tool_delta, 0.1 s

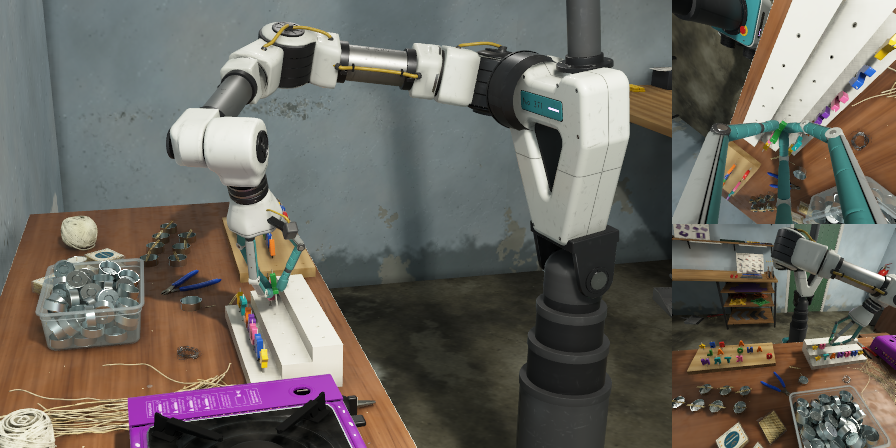R -107 553 1331, 11 92 38, -95 21 -23, 4, tips 0 -15 198, 4 3 199, -5 2 198. Base. Camera 647, 0 31 95, 100 0 0

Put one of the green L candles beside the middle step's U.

R501501504500500500499t500509497i487492494m512493495 B500500500
